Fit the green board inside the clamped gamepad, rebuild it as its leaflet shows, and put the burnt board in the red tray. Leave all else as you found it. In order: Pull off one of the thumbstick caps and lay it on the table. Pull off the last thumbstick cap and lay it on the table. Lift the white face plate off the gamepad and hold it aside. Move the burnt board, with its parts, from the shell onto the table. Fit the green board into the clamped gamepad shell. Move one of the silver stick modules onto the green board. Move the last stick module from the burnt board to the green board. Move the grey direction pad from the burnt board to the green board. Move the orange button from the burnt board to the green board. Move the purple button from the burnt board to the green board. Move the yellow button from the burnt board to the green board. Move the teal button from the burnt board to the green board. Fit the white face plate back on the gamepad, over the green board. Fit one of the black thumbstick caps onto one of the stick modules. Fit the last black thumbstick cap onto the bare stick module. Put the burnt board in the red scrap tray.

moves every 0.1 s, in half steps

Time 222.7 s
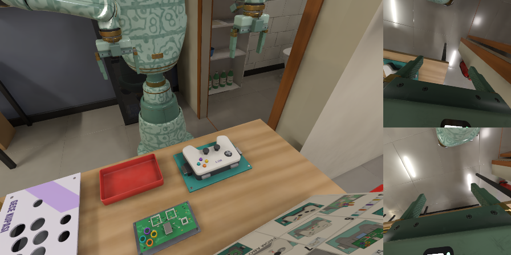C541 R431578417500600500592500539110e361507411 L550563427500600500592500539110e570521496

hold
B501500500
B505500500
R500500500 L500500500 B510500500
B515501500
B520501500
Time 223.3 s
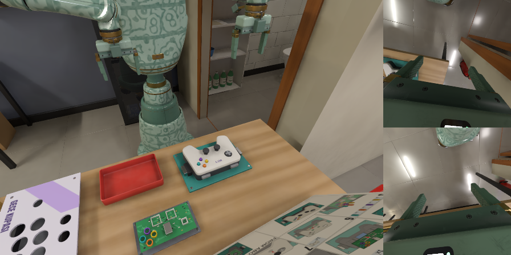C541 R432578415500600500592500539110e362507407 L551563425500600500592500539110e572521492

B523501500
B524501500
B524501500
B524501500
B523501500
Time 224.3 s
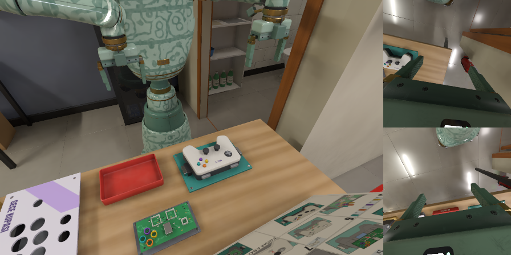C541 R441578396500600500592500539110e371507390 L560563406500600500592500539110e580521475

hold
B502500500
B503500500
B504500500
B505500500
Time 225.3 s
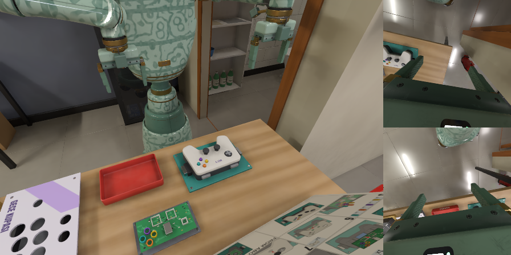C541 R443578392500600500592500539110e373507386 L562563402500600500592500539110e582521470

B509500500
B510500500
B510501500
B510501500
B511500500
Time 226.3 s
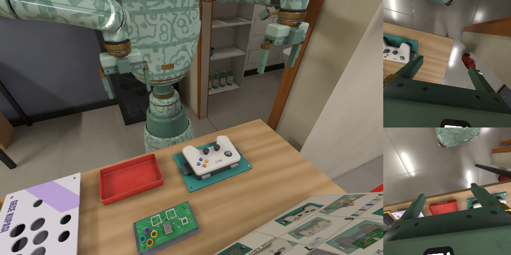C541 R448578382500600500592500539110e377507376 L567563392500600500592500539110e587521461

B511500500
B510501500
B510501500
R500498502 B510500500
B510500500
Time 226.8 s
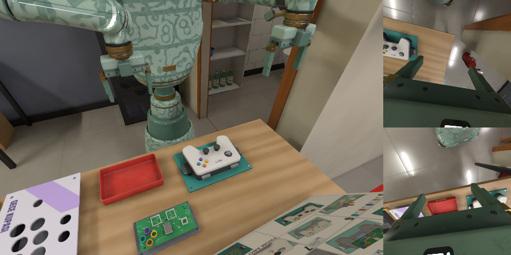C541 R450578377500600500592500539110e380507371 L569563388500600500592500539110e589521456

B508500500
B507501500
B507501500
B507500500
B505500500
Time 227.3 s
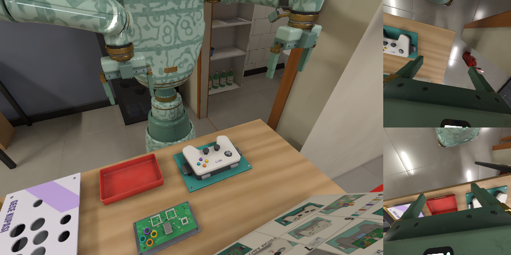C541 R452578373500600500592500539110e382507367 L571563384500600500592500539110e591521452

B504500500
B503500500
B503500500
hold
hold
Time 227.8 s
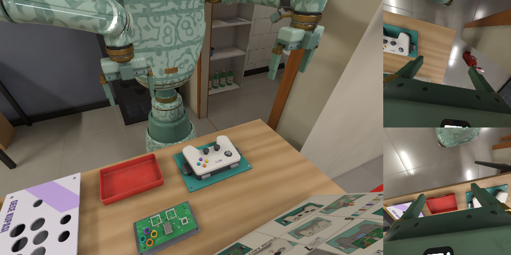C541 R452578372500600500592500539110e382507366 L571563382500600500592500539110e592521451

hold
hold
hold
hold
hold
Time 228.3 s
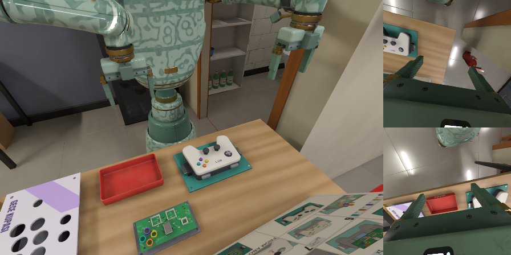C541 R452578372500600500592500539110e382507366 L571563382500600500592500539110e592521451

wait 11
L498500500
L486502502
L468506503
L438512502
L414518503
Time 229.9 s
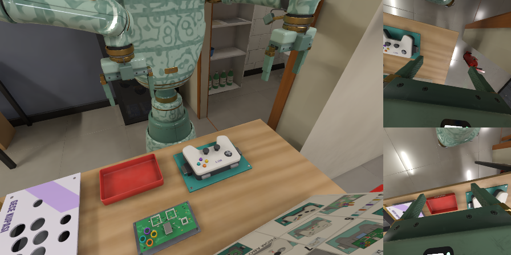C541 R452578372500600500592500539110e382507366 L565564383500600500592500539110e591521449

L400522503
L398522505
L398520505
L406518505e469514459
L428514502
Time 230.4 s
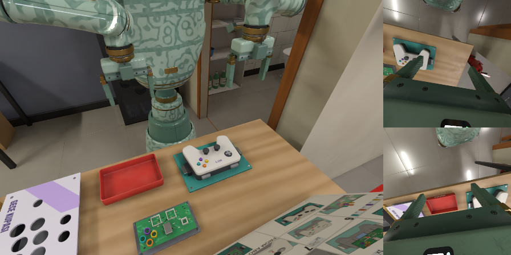C541 R452578372500600500592500539110e382507366 L541569383501600500592500539110e584523439

L452510503
L478504503
hold
hold
L500500500
hold
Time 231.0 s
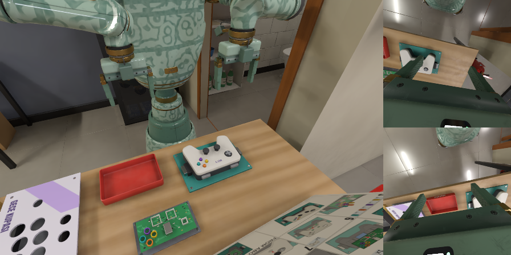C541 R452578372500600500592500539110e382507366 L533571384500600500592500539110e582524436

B502500500
B505500500
B509499500
B513499500
B516499500
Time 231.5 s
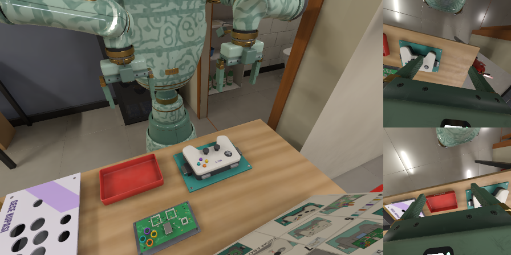C541 R453578369500600500592500539110e383507362 L534571380500600500592500539110e583524433

B519499500
B522498500
B524498500
B526498500
B527498500
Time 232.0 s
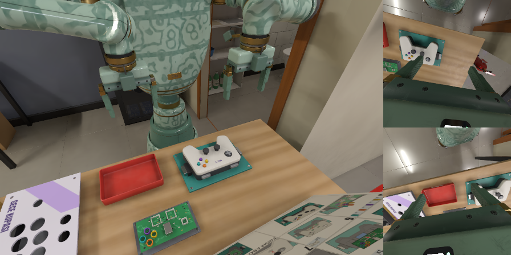C541 R457578356500600500592500539110e387507351 L538571368500600500592500539110e587524422

B527498500
B527499500
B527499499
B526498499
B524498500
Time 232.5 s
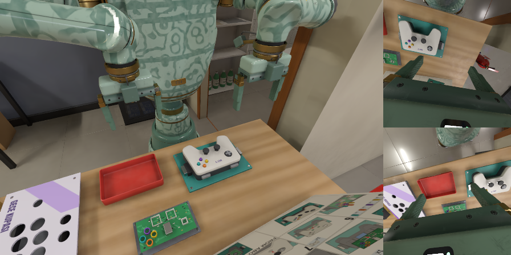C541 R462578344500600500592500538110e392507338 L542571356500600500592500539110e591524408

B523498500
B520499500
B517499500
B513499500
B510499500
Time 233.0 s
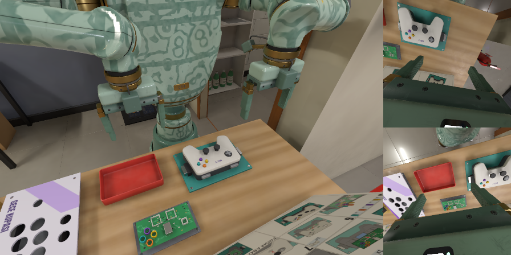C541 R465578335500600500592500539110e395507329 L545571347500600500592500539110e594524399

B506500500
hold
hold
hold
hold
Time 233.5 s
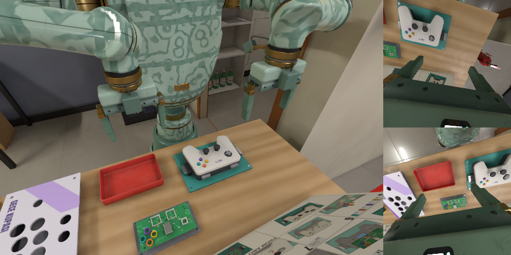C541 R465578334500600500592500539110e395507328 L546571345500600500592500539110e595524398

hold
hold
hold
R504502502500500498460 L492504502500510500460
R508504504502500496460 L486508502500522500460
R516508506504500492460 L480512503500532500460
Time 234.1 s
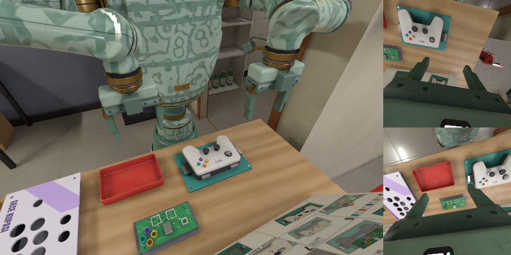C541 R466578334501600501592499538080e395508328 L544572345500600500595500532070e594525397

R522512507506500486460 L478514503500536500460
R528516507508500484460 L476514505500538500468
R530518507507500482460 L476514505500538500500
R534518509507500482500 L478514503500536500500
R532518511507500482500 L476516503500536500500e484528492
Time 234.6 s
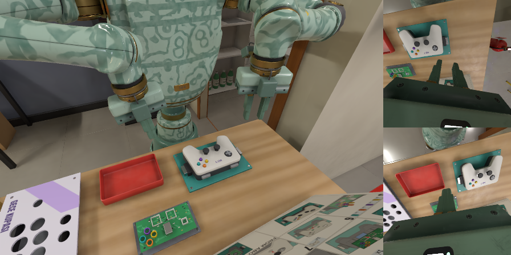C541 R473583336515599507591484538000e395514328 L539576346500600500600500499026e591530395

R534518509507500482500 L476514503498538500500
R532518509507500480500 L476514505498538500500
R532518509507500480500 L476514505500538500500
R532516509507500480500 L476514503500536500500
R534516509507500482500 L478514503500536500500
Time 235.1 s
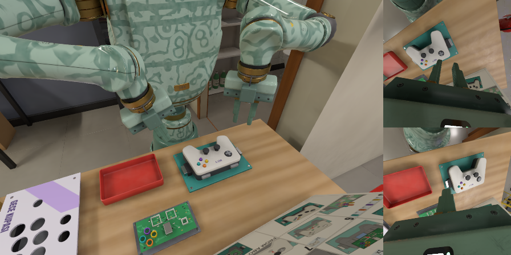C541 R482588338531594514587466536000e395521328 L532580347500600500594500466026e587536393

R534516509507500482500 L476516505500538500500
R532518511507500482500 L476516505500538500500e482528495
R530516509505500480500 L476514503500536500500e482528497
R532516509505500480500 L478514503500536500500
R532516509507500482500 L478514503500538500500
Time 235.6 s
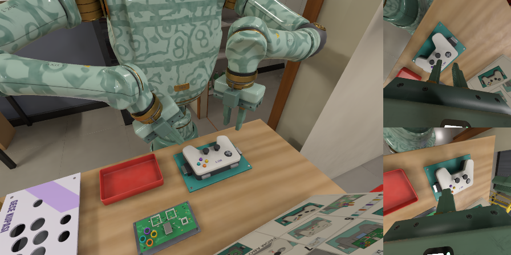C541 R491592340546587519580450534000e395529329 L526584347500600500577500436026e582542392

R532516509507500482500 L478514505500538500500
R532516509507500482500 L476514503500536500500
R530522509507500482500 L476516503498536500500
R526526507508500484500 L476522505498536500500e478532503
R520526505504500488500 L478534505500534500500e474542509
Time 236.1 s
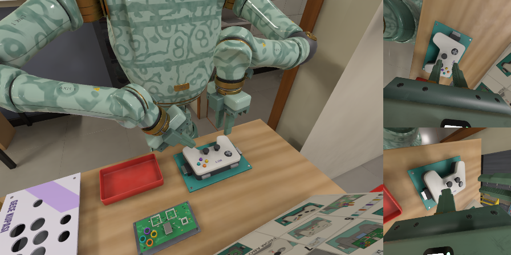C541 R499597342558578525572437530000e397537331 L521588348500600500554500416026e577548391

R512526504502500492500 L482548503500528500500e474548513
R506524502 L490548502500516500500e480542517
R502520502 L496540502500506500500
R500514502 L500526500
R500510502 L500518502
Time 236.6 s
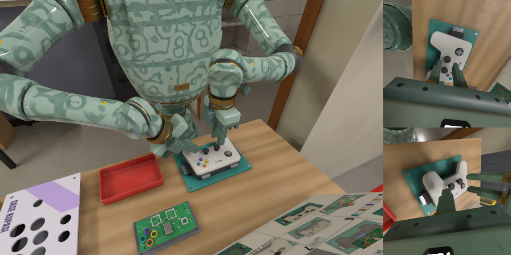C541 R501604342561575526569434530000e399541332 L518600348500600501539500408026e572557394

R500506500 L500510500
R500504500 L500506500
hold
R500500502
hold
hold
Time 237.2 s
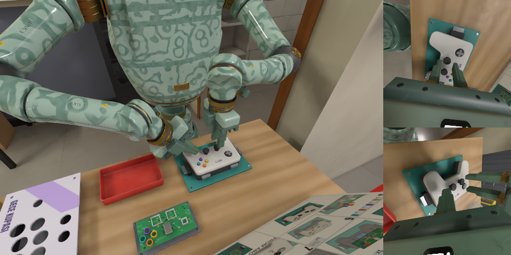C541 R501605342561575526569434530000e399542332 L518601348500600500539500408026e572558395

R500506500502500498500 L500508502
R500514498 L500516500
R500516498 L498522500
R500512500 L498522500
R498510502 L500518502
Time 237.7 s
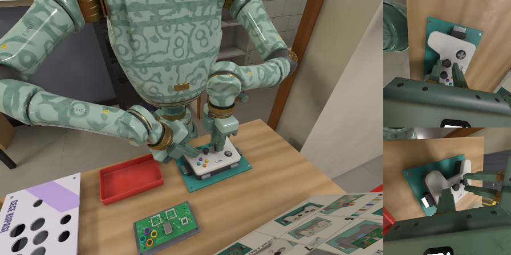C541 R501608342562574527568433529000e399543332 L518606348500600500539500408026e571560396

R498510500 L500514502
R500510500 L500508500
R500510500 L500506500
hold
hold
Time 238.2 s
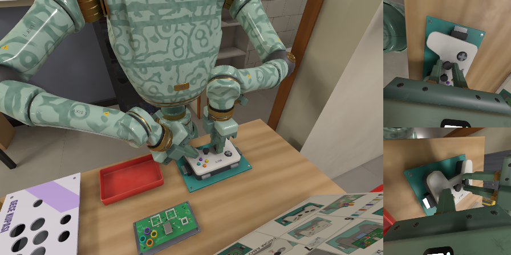C541 R501609342562574527568432529000e399544333 L518608348500600500539500408026e570562397

L500500500500500500474
hold
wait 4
L500498500
L500496498
L502494498
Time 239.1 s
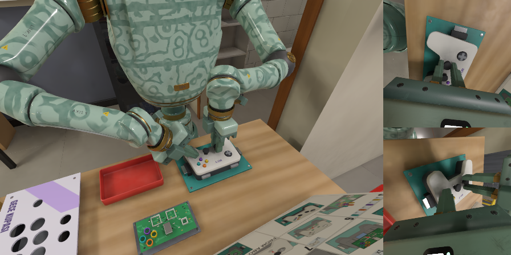C541 R501609342562574527568432529000e399544333 L518608348500600500539500408018e570562397

L502494500
L502492500
L500490500
L500492500
L500494500
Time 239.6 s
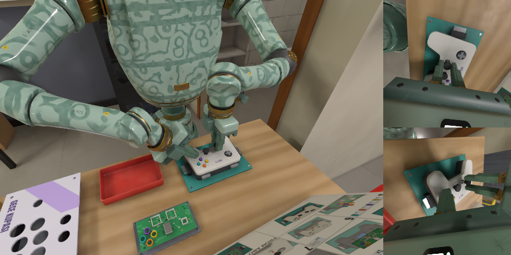C541 R501609342562574527568432529000e399544333 L518606348500600500539500408018e571561396

hold
L500498500
hold
hold
hold
L502488498
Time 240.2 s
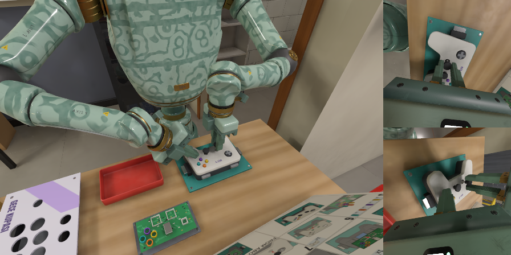C541 R501609342562574527568432529000e399544333 L518605348500600500539500408018e571560396

L508476498
L534476495e522490505
L564484490
L590500485
L604512483
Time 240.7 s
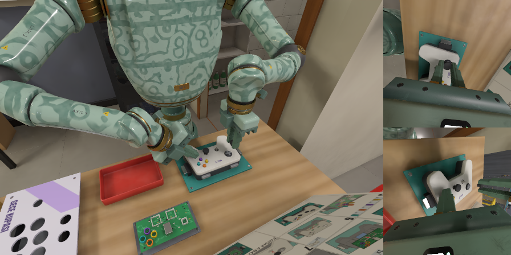C541 R501609342562574527568432529000e399544333 L529601346500600500539500408018e578558399

L612522483
L606528483
L578548488e507524534
L548566493
L522566497
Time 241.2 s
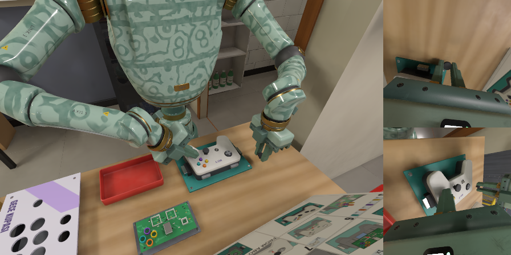C541 R501609342562574527568432529000e399544333 L553614343499600501539501408018e583562408

L506548498
L498530498
L498518500
L498510500
L498506500
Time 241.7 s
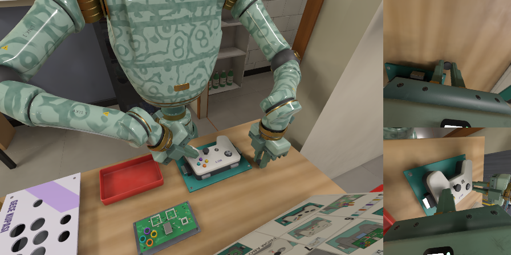C541 R501609342562574527568432529000e399544333 L553620342500600500539500408018e581565409

L500502500
hold
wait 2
L500500500500500500510
L500500500500500500508
hold
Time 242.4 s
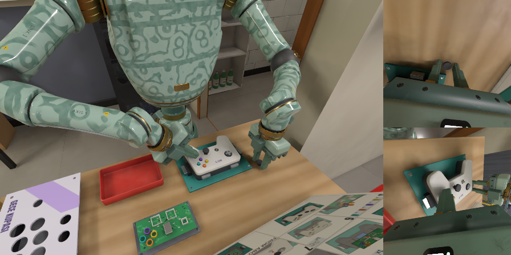C541 R501609342562574527568432529000e399544333 L553620343500600500539500408026e581565409

hold
L500492500
L500478500
L496454498
L486428498
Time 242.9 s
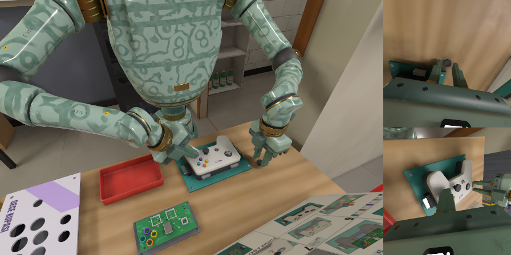C541 R501609342562574527568432529000e399544333 L552615342500600500540500408026e582563409

L462420501
L430434504
L402454505
L388476503
L384490503e443504454
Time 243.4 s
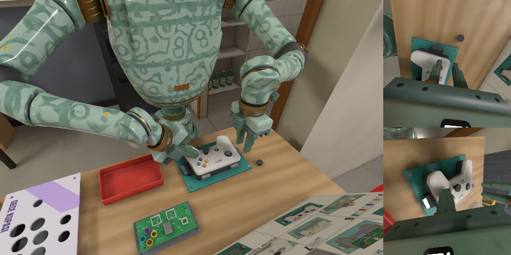C541 R501609342562574527568432529000e399544333 L533601343500600500540500408026e579557399

L384496505
L396504505
L418518502
L446528502
L476532503
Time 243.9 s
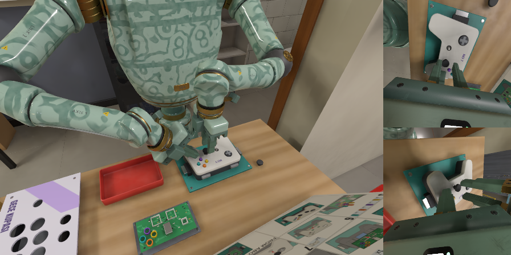C541 R501609342562573527567432529000e399544333 L510604344501600500539500408026e564559391

L496526500
L502516500
L500508500
hold
hold
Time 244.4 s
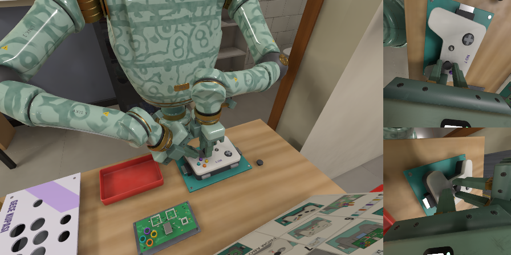C541 R501609342562574527568432529000e399544333 L509608344500600500539500408026e563562392

L502500500498500500474
hold
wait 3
L500498500
hold
L500496498
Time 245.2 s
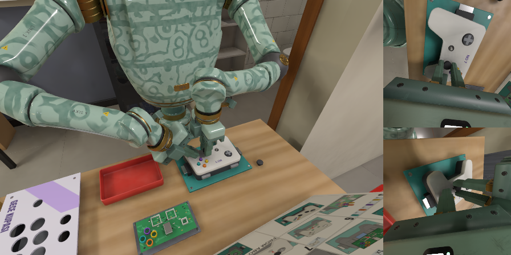C541 R501609342562573527568432529000e399544333 L509608345500600499539499408018e563562392

L500494498
L500492500
L500490500
L502492500e498500500
L502496500
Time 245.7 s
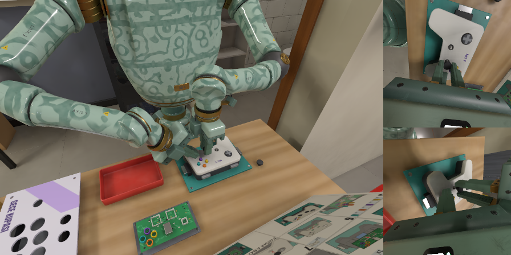C541 R501609342562574527568432529000e399544333 L509606344500600499539499408018e563561392

L500496500
hold
hold
hold
R500498500 L500488500
R500486500 L506478502
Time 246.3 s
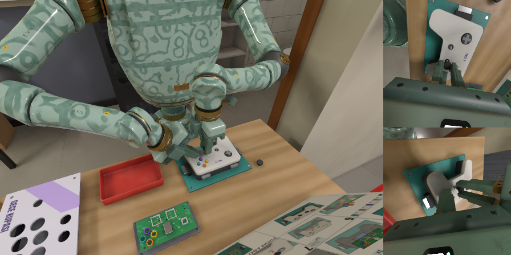C541 R501609342562574527568432529000e399544333 L509605344500600499539499408018e563561392

R494466496498500504500 L526474507
R488450492496500510524 L550480515
R476458485493500518500 L577494520
R463472477489500526500 L595508523502500500500e564508552
R457484471487500532500 L599514525e562512562
